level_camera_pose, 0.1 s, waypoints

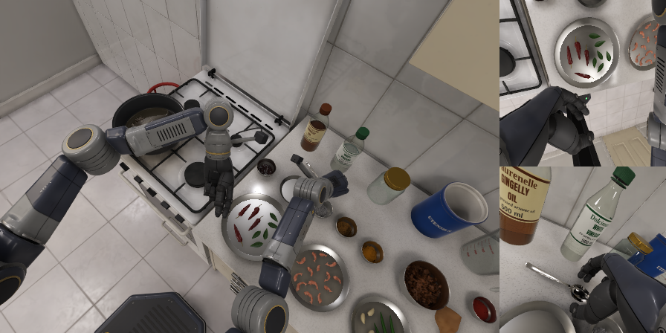R 314 795 387, 11 98 19, 87 -19 46, 45, tips 14 17 124, 24 77 126, 7 77 126, -10 40 66, -21 39 60. L -24 641 234, -11 26 -96, -16 -96 -24, 27, tips 15 -25 124, 24 -68 125, 6 -67 125, -10 -40 66, -21 -39 59. Camera 815, 7 87 49, 100 -8 0
R578699347511598519587481546045t500500500i500500500m500500500r500500500l500500500 L494660308489526404484404476027t500500500i500500500m500500500r500500500l500500500

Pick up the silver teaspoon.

R579700347511598519587481546045r500500499l501500500 Lm500501500
